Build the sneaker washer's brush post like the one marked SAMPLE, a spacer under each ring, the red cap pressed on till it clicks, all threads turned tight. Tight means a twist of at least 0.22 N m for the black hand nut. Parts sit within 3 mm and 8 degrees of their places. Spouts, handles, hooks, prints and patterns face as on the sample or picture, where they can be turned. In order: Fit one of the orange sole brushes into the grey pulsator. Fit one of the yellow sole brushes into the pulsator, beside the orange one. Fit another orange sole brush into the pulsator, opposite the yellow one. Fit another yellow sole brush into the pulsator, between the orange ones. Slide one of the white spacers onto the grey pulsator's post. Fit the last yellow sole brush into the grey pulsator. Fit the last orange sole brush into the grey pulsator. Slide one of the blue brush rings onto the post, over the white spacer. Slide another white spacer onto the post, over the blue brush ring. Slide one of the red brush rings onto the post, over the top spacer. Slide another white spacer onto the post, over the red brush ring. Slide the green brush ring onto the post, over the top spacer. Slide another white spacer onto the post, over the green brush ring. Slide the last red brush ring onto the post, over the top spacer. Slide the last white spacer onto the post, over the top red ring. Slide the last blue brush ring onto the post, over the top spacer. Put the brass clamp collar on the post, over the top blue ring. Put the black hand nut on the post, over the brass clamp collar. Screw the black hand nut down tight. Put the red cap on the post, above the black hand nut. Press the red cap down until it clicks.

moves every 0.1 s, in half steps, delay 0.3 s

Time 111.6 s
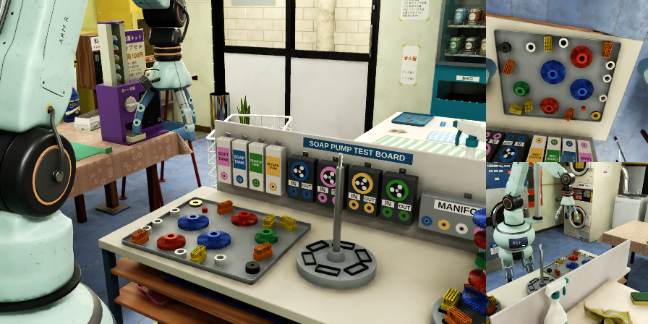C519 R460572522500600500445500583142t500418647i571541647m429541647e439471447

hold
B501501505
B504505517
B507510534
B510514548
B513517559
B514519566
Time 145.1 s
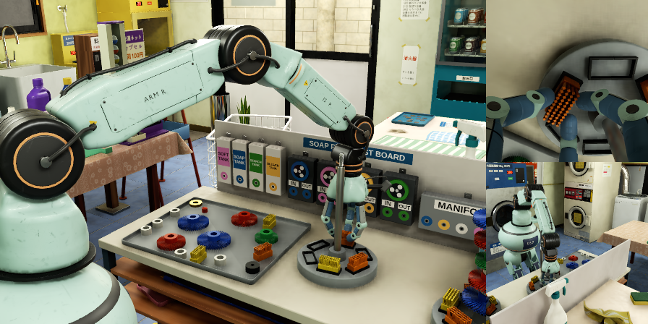C519 R558637514499600498455498411023t500477647i514511646m486511645e495528478

R505488512503500500500
R506498516503500500500t500505500
R506504513t500501500i501500500m499500500
R504506507t500508497i490494496m510494496
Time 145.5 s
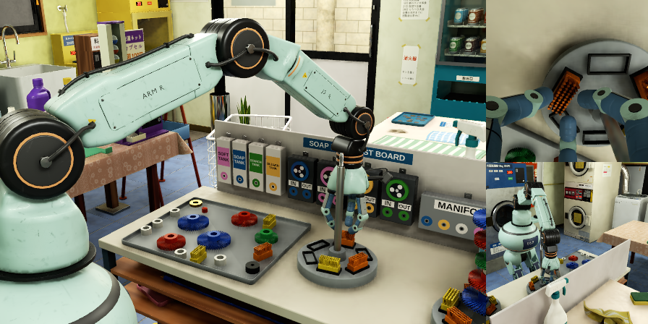C519 R558632515500600499455499411025t500477646i517510646m484510646e494525478

R499514501t500502500i499499500m501499500
R496520498t500506497i492495496m508495496
R499520499t500497502i503502502m497502502
R499520499t500498502i505503503m495503503
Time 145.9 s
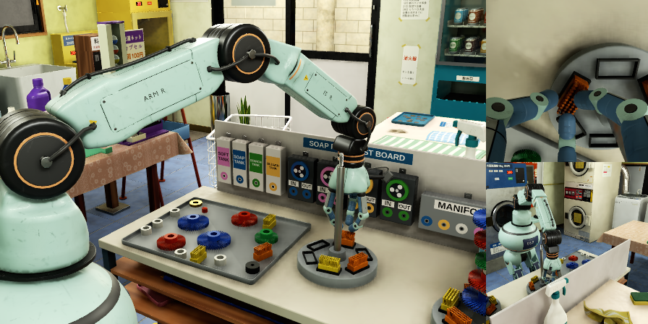C519 R559633518500600499455499411019t500482646i514508645m486508645e495527478

R499518499i508505505m492505505
R499518499i509504505m491505505
R500520500i511505505m490505505
R500518500i512505506m489505506
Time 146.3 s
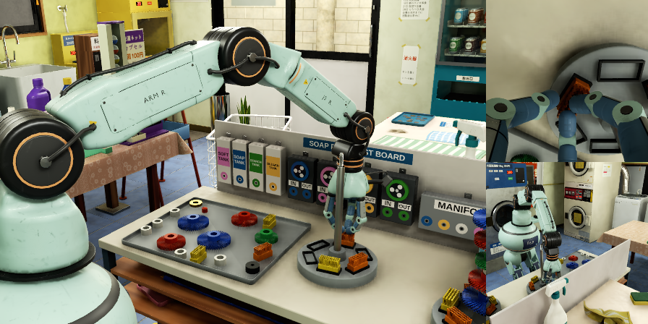C519 R559636517500600500455500411011t500482647i509506643m490506643e495529479

R499510499i513505506m488506506
R499500499t500498500i517507507m484507507
R499490499i517507506m484507506
R499484499i513506504m487506504
R500486500m494503501
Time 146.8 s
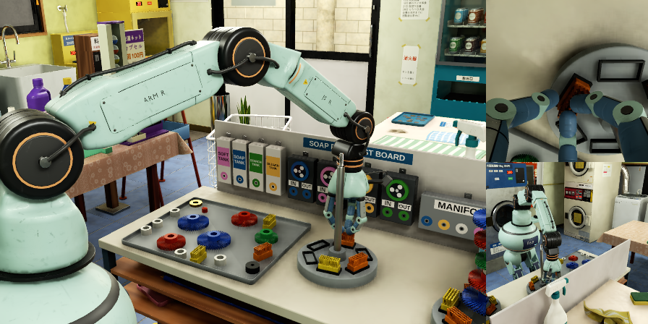C519 R559636517500600500455500411013t500482647i511507644m489507644e495529479

Ri495498498m505498498
Ri491496497m508496497
R500500500m508496497
R499498501i495498498
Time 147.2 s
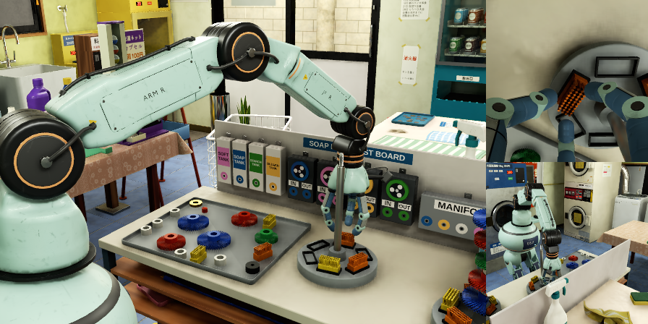C519 R559633517500600499455499411037t500480647i527514650m474514650e494526478

R485490511
R468482521t500495500i504502500m496503500
R446484527500496500500t500490500i508505500m492505500
R426490526501492501500
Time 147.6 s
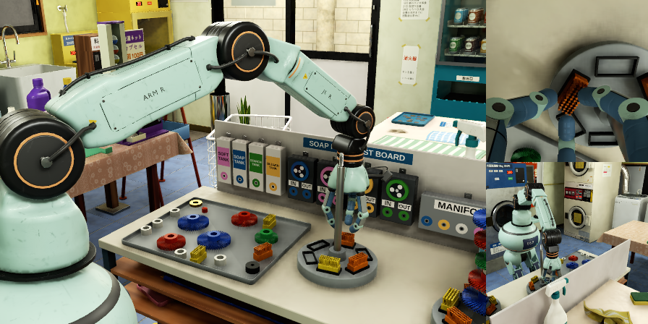C519 R559633517500600500455499411026t500480647i519510647m481510647e494526478

R413492517501488501500
R406494506501486501500
R394496499500484503500
R383496492500480503500
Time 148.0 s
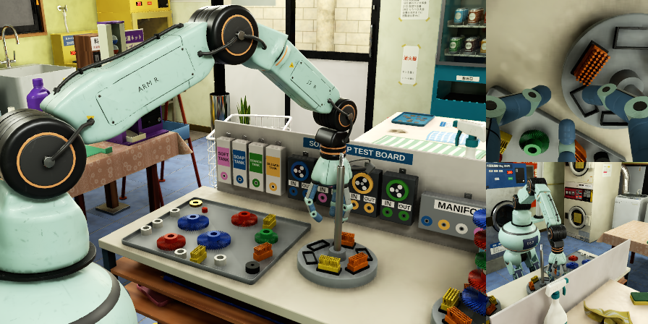C519 R550630522500600500457500410037t500473647i522513647m477513647e488518481

R382496485503478503500
R382496480503478503500
R381498475501476504500
R382500474501476504500
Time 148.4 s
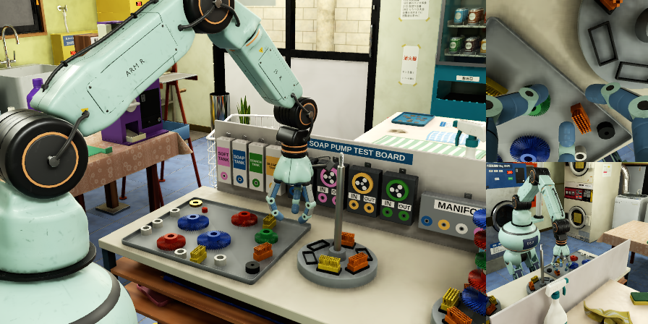C519 R524628523499600501470500405043t500470647i525515647m474515647e477504482

R384500473500478503500
R383500471500480503500
R390506473501484504500
R399514475503486503500
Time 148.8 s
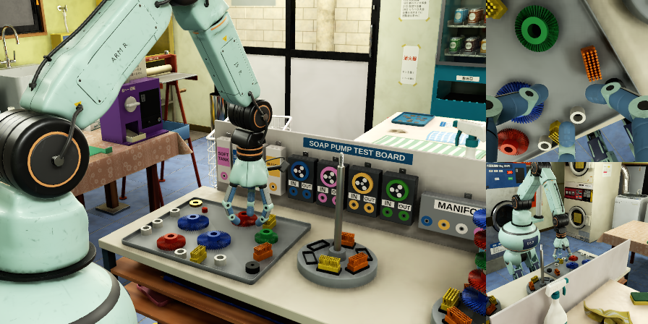C519 R498628519497600502487502401043t500470647i525515647m474515647e466493481

R434526484501490501500
R473532494
R493524498
hold
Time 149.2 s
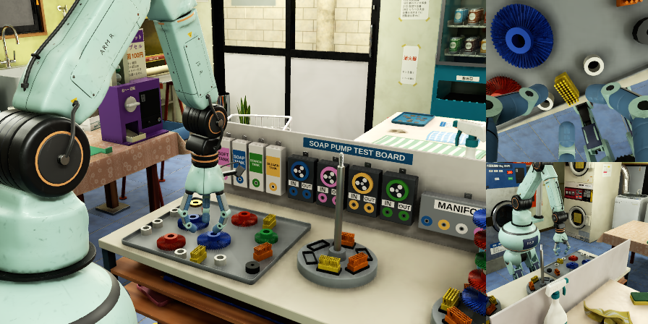C519 R473629513496600503501503400043t500470647i525515647m474515647e456487481

hold
hold
R501518501500498500500
R503536500
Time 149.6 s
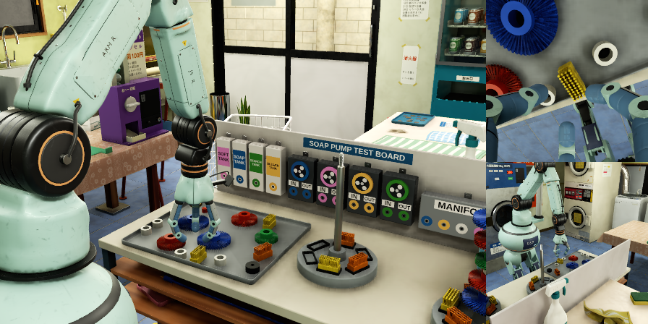C519 R470634512496600503503503400043t500470647i525515647m474515647e456489484

R501538499499498501500
R500532500
R501524501
R500518500
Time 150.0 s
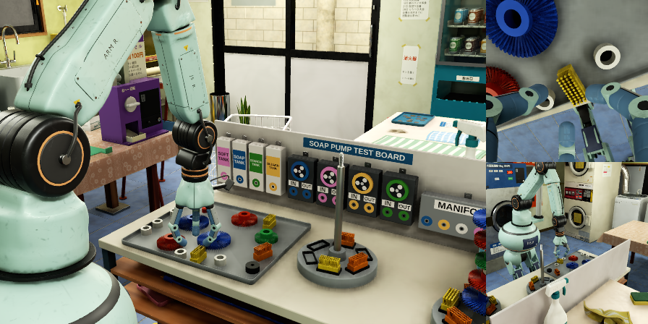C519 R470636512495600503504503400043t500470647i525515647m474515647e458492486

R500510500
hold
hold
hold
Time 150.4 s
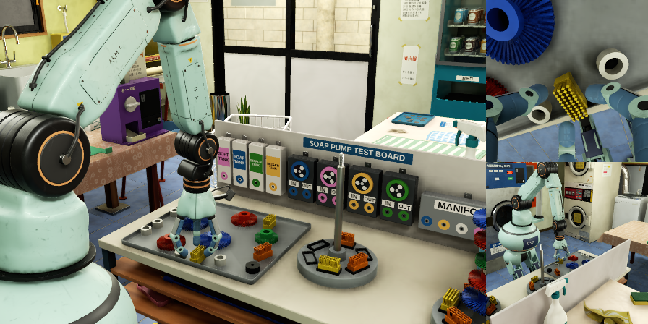C519 R470643512495600502504502400043t500470647i525515647m474515647e460497490

Rt500513500i489494500m511494500
Rt500504499i496497499m504498499
Rt500504499i496498499m504498499
Rt500505500i499499500m505497500
Rt500505500i500500501m504498500
